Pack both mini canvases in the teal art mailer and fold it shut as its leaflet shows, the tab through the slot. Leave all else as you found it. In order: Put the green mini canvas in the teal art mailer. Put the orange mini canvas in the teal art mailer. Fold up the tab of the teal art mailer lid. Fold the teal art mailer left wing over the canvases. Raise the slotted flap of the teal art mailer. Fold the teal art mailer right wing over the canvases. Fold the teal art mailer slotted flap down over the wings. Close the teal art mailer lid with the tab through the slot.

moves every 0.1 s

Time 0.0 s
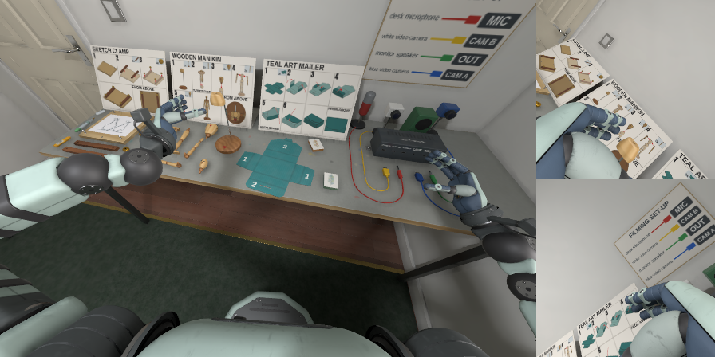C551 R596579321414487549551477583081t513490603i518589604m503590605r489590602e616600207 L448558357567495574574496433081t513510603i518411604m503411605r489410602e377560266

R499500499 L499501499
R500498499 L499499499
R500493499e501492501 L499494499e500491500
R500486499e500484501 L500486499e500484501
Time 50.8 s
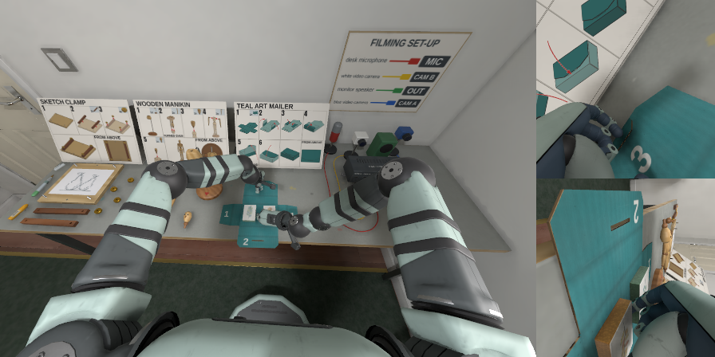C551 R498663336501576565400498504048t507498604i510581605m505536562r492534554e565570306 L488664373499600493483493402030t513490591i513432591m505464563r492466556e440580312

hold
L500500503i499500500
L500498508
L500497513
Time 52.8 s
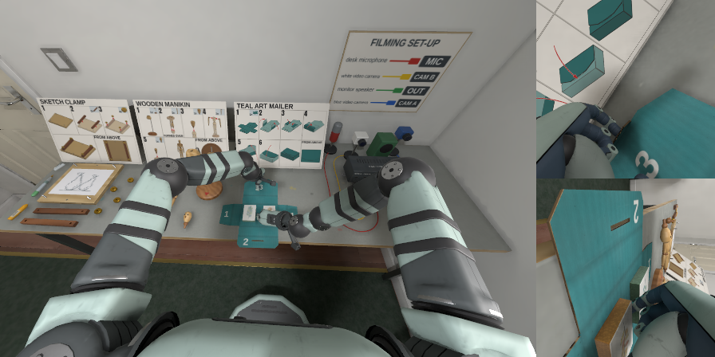C551 R498663336501576565400498504048t507498604i510581605m505536562r492534554e565570305 L488661374499600493483493402031t513490591i513430592m505464563r492466556e440578312

L499478494e491486501
L499476491i501504500e490485500
L499476487e488483498
L499476484i500501500
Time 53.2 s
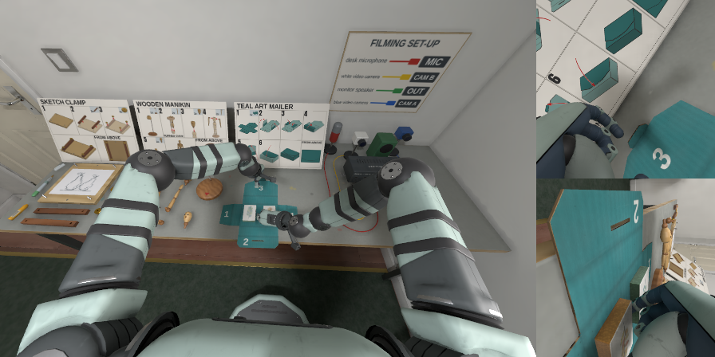C551 R498663336501576565400498504048t507498604i510581605m505536562r492534554e565571306 L488651370499600493483493402029t513490591i513433592m505464563r492466556e436572312

L499479482i500499500
L499482480
L499486480
L499493487
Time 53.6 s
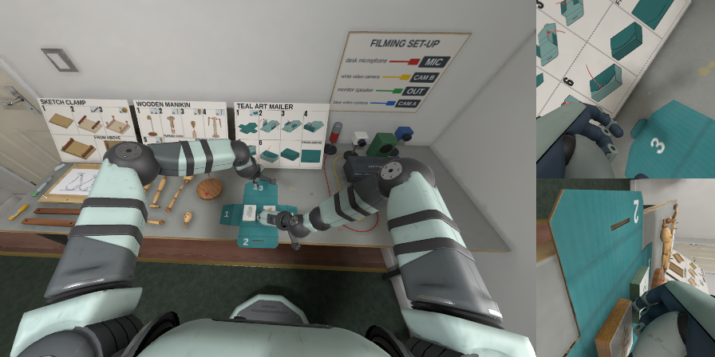C551 R498663336501576565400498504048t507498604i510581605m505536562r492534554e565571306 L487643362499600494483493402030t513490591i513432592m505464563r492466556e431565311

L500499497
L501505509
L501510518
L501511522
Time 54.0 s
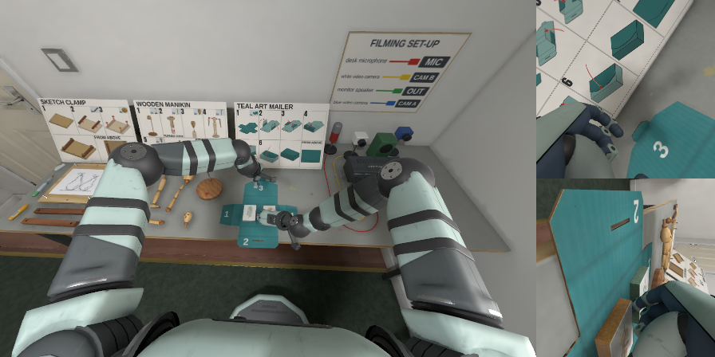C551 R498663336501576565400498504048t507498604i510581605m505536562r492534554e565571306 L488645367499600493483493402030t513490591i513432592m505463563r492466556e432566311

L501509522
L500505514
L500503505
hold
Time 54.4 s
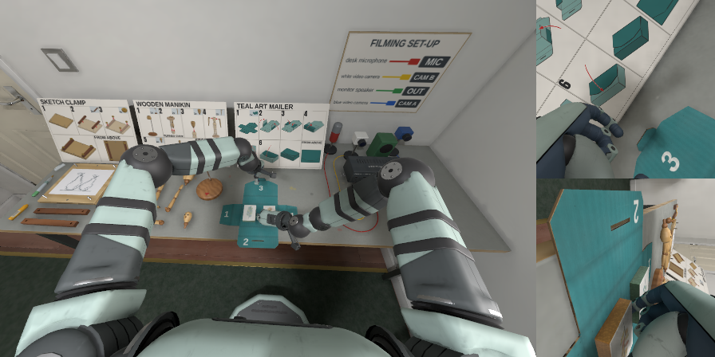C551 R498663336501576565400498504048t507498604i510581605m505536562r492534554e565571306 L488647371499600493483493402030t513490591i513432592m505464563r492466556e436568312

hold
L500508507
L501516514
L502524518
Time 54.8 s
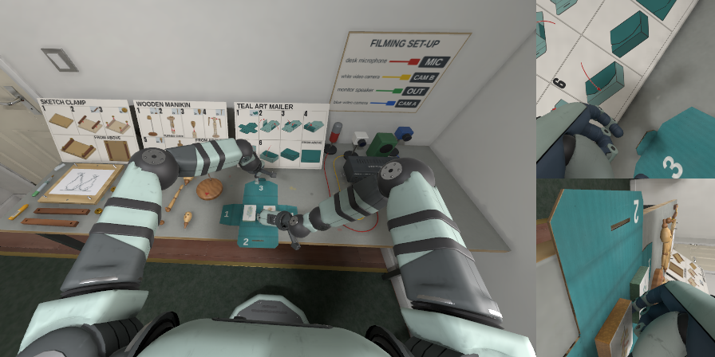C551 R498663336501576565400498504048t507498604i510581605m505536562r492534554e565571306 L488651375499600493483493402030t513490591i513432592m505464563r492466556e438570312

L501528518
L500529512
L500526505
L500521501
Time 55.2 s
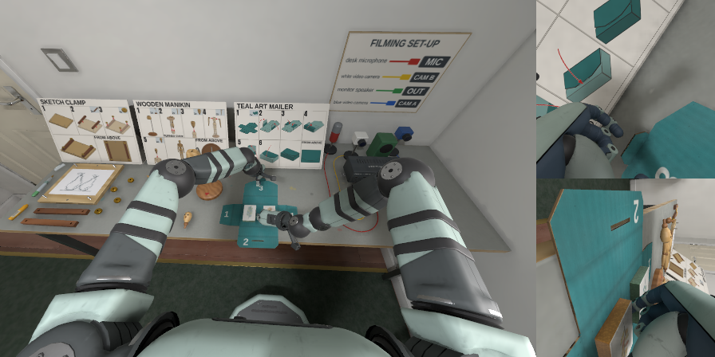C551 R498663336501576565400498504048t507498604i510581605m505536562r492534554e565571306 L488662379499600493483493402030t513490591i513432592m505463563r492466556e444579312

L500516500
L500511498500500500500e500509499
L500508496
L499505495
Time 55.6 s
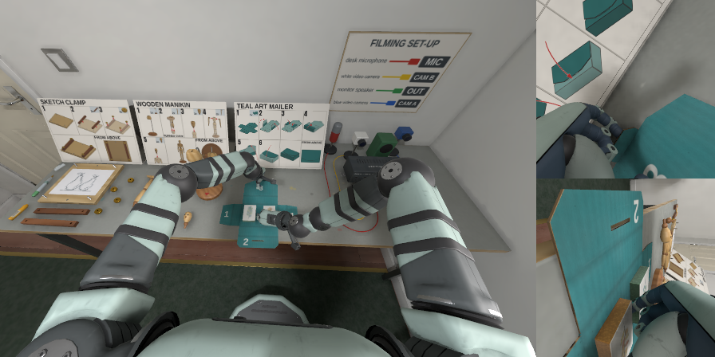C551 R498663336501576565400498504048t507498604i510581605m505536562r492534554e565571306 L488665379499600493483493402030t513490591i513432592m505464562r492466556e445582312

L499504494
hold
R501509500
hold
L499503499
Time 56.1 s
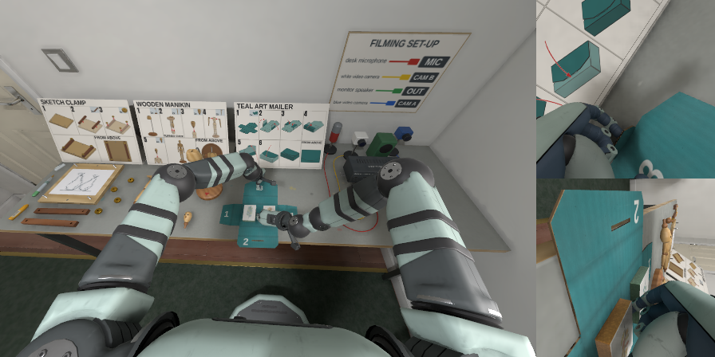C551 R498663336501576565400498504048t507498604i509581605m505536562r492534554e565571306 L488665378499600493483493402030t513490591i513432592m505464562r492466556e443582313

hold
hold
L499503499m500499502
L499503497
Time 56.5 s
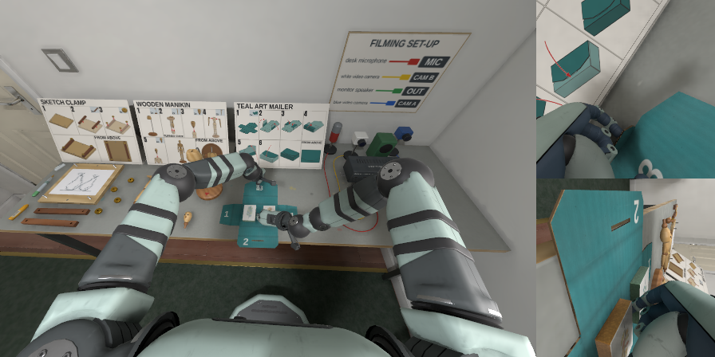C551 R498663336501576565400498504048t507498604i509581605m505536562r492534554e565571306 L488665378499600493483493402030t513490591i513432592m505464562r492466556e443582313

L499503497
L499503497
hold
L499503499
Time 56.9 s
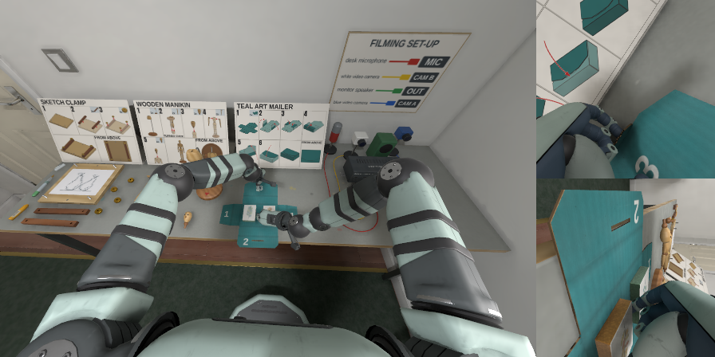C551 R498663336501576565400498504048t507498604i509581605m505536562r492534554e565571306 L488666377499600493483493402030t513490591i513432592m505463562r492466556e443582313

hold
hold
L499504499
hold
L499504497m499500502
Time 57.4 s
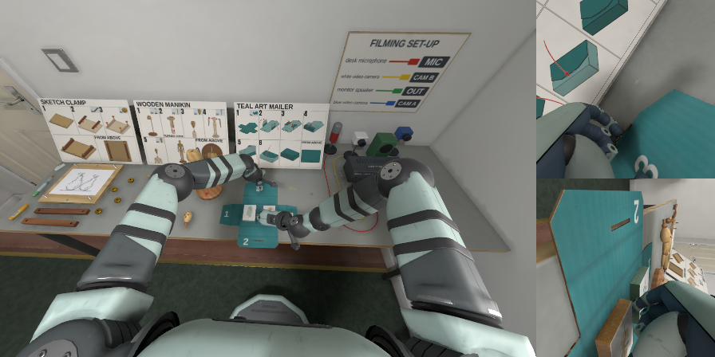C551 R498663336501576565400498504048t507498604i509581605m505536562r492534554e565571306 L488666377499600493483493402030t513490591i513432591m505463562r492466556e443582313

L499504496
L499503495
L499503494
L499502495i499500500m500500499
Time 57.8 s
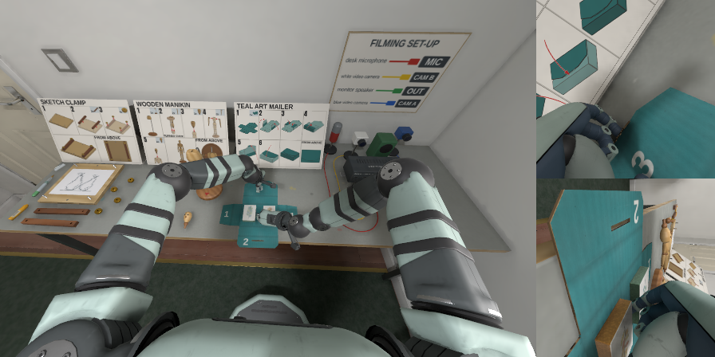C551 R498663336501576565400498504049t507497604i509581605m505536562r492534554e565571306 L488666375499600493483493402031t513490591i513430591m504463564r492466556e441582312

R502508501 L499501497
L499499498i500503500
L499497498
L499493498i500504500m501500499
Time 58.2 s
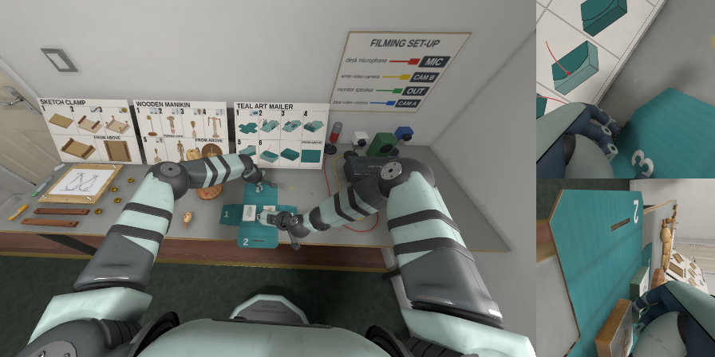C551 R498663336501576565400498504049t507498604i509581605m505536562r492534554e565571306 L488665374499600493483493402032t513490591i512428592m504463563r492466556e441581312

L499490498i500505499
Li501506499
L499499498
Li501506499
Li501507499
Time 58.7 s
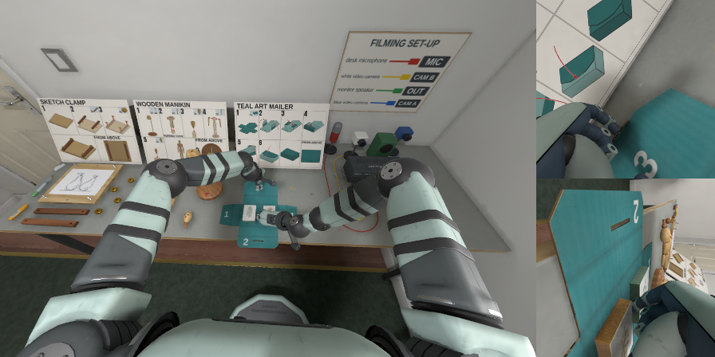C551 R498663336501576565400498504049t507498604i509581605m505536562r492534554e565571305 L488662374499600493483493402032t513490591i513429592m505463562r492466556e440579312

L499500498
L499491496i501508499
L499482494
L499476490
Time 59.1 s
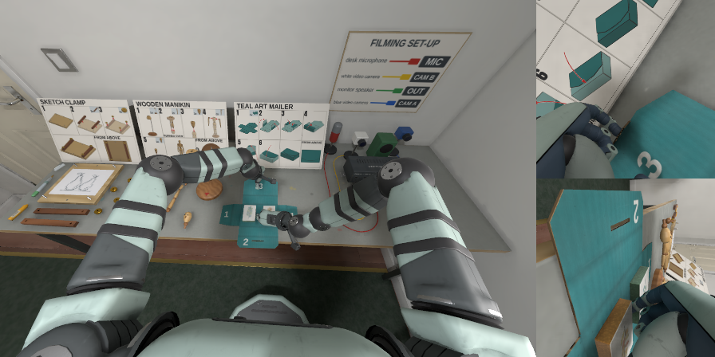C551 R498663336501576565400498504049t507498604i509581605m505536562r492534554e565571305 L488656373499600493483493402031t513490591i513430592m505463562r492466556e439576312

L498474485i501508498
L498476481
L498479478
L498483476i500507499e488487497
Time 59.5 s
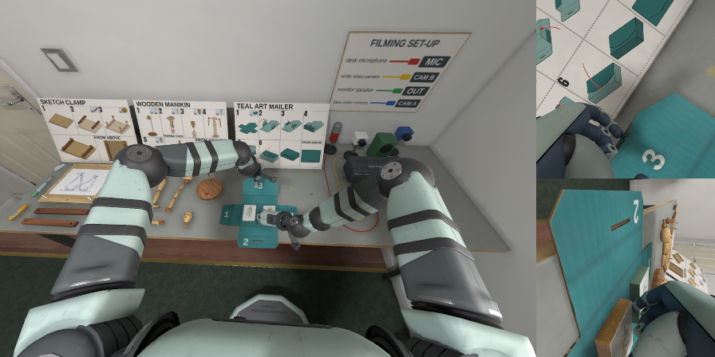C551 R498663336501576565400498504049t507498604i509581605m505536562r492534554e565571306 L488646366499600493483493402029t513490591i513435590m505463562r492466556e433567311

L498487477e489490497
L498493486i500502500e494493498
L499499497e498497499
L500505509i499499501e504503501
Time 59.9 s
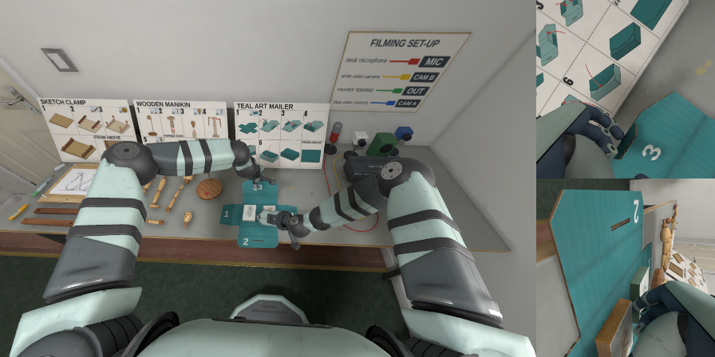C551 R498663336501576565400498504048t507498604i509581605m505536562r492534554e565571306 L487643361499600493483493402028t513490591i514437590m505463562r492466556e430565311

L501509518i499498501
R502508500 L501511523i499498501
L501508523i499498500
L500505514i500497500
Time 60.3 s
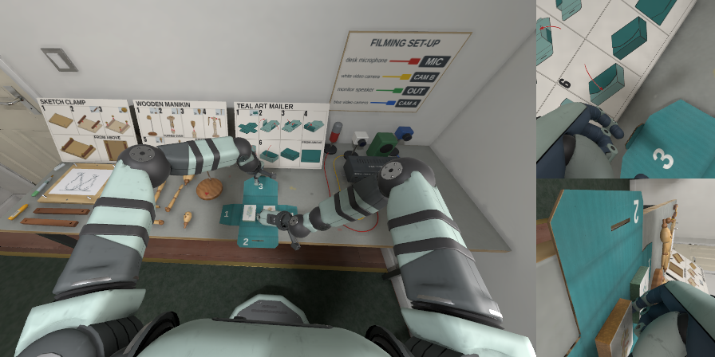C551 R498663336501576565400498504049t507498604i509581605m505536562r492534554e565571306 L488646371499600492483492402029t513490591i513434592m505463562r492466556e435568312

hold
L500501500
hold
L499499500
L494492497500502500500
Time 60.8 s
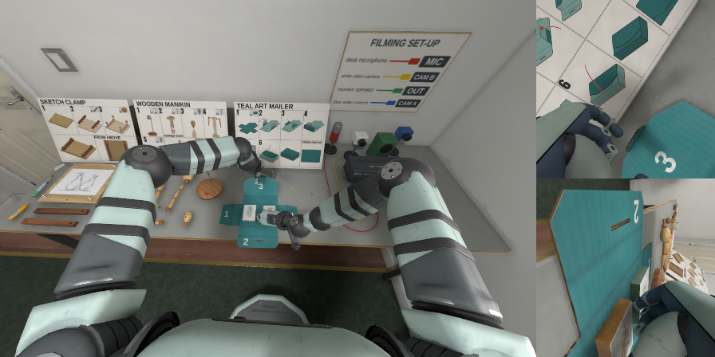C551 R498663336501576565400498504048t507498604i509581605m505536562r492534554e565571306 L488646371499600493483493402030t513490591i513432591m505463562r492466556e435568312

L489484493500505500500
L485488490501510499500
L484497487502515498500
L484504486502518498500
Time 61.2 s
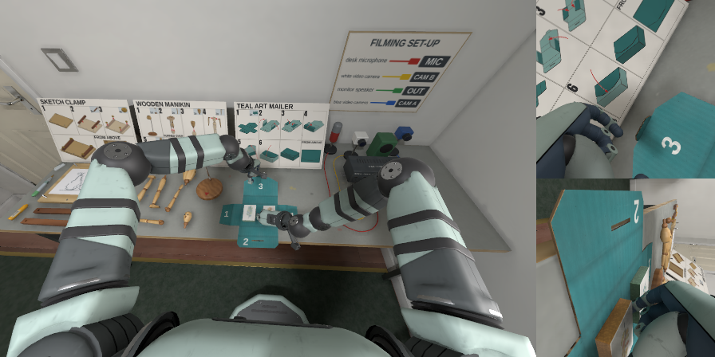C551 R498663336501576565400498504048t507498604i509582605m505536562r492534554e565571306 L483641368499600494473494404030t513490591i513432591m505463562r492466556e425564309

L485505486501519498500
L486506486501519498500e470506489
L486506486502519498500
L486507486502519498500
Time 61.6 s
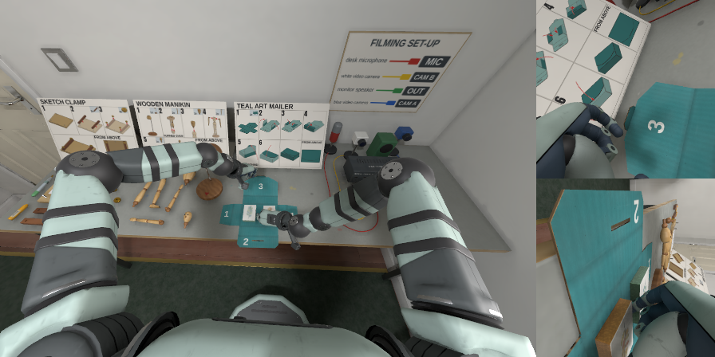C551 R498663336501576565400498504049t507498604i509581605m505536562r492534554e566571306 L476643361500600497444498417030t513490591i513432591m505463562r492466556e412566304

L486506487502518497500
L486507487501518497500
L485507486501518498500
L486507486501519498500
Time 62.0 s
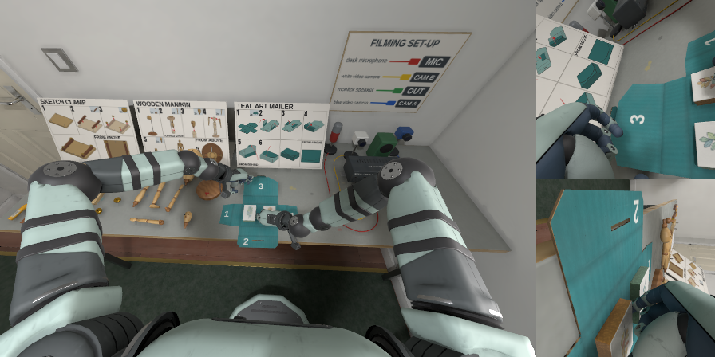C551 R498663336501576565400498504049t507498604i509581605m505536562r492534554e566571306 L470646356503600499424502435030t513490591i513432591m505463562r492466556e403568299

L486506487502519498500
L486507487502519498500
L486506487502518498500
L485507487501518498500
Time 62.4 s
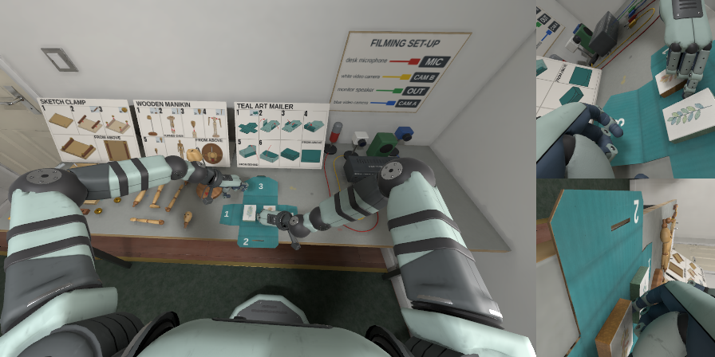C551 R498663336501576565400498504049t507497604i509581605m505536562r492534554e566571306 L465648350506600501409506458030t513490591i513432591m505463562r492466556e398569296

L485507487501518498500
L485511486501518499500
L484516485501518499500
L484522485500517499500e498509500
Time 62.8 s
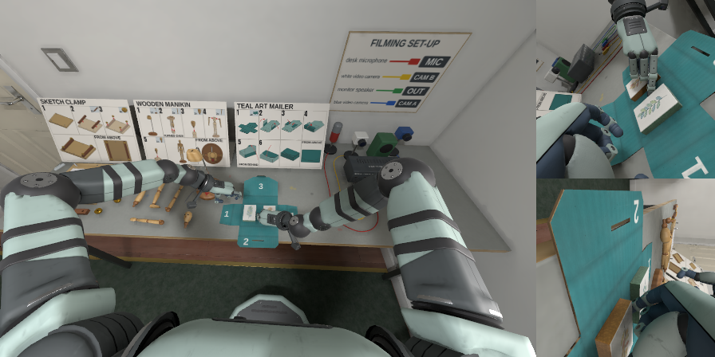C551 R498663336501576565400498504049t507497604i509581605m505536562r492534554e566571306 L459651345508600501402508480030t513490591i513432591m505463562r492466556e396569294

L485526486500515499500
L487525488500512500500
L490520491500509500500
L495511495500505500500
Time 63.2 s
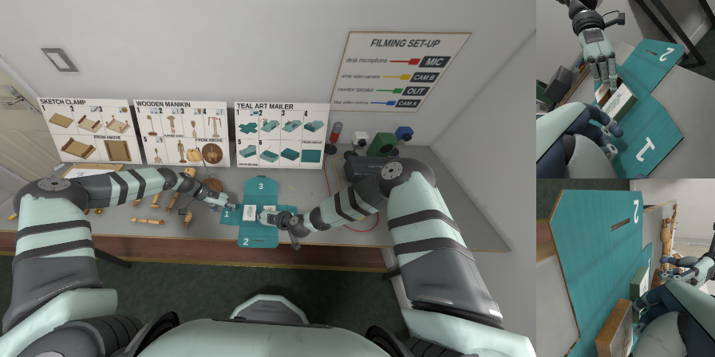C551 R498663336501576565400498504049t507497604i509581605m505536562r492534554e566571306 L453661339509600500400509501030t513490591i513432591m505463562r492466556e397574295

hold
hold
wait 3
L501501501
hold
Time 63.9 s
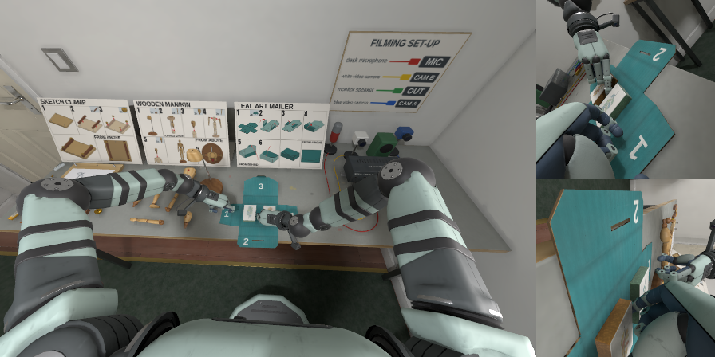C551 R498663336501576565400498504049t507497604i509581605m505536562r492534554e566571306 L452663339509600499400509504030t513490591i513432591m505463562r492466556e397574295

L501501500
hold
hold
L501502500
L502503499
